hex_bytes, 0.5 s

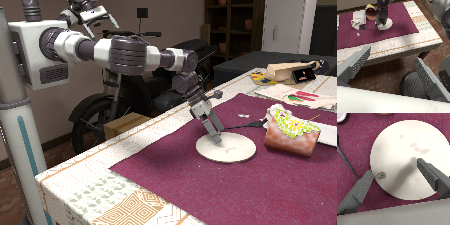R 160 452 867, 51 84 -21, -25 -9 -96, 104. L -283 115 1216, 50 59 -63, -86 26 -44, 104. Camera 487, -2 39 92, 100 5 0

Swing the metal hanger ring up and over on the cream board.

81B8797D07FF8008010008018008027FF800801000
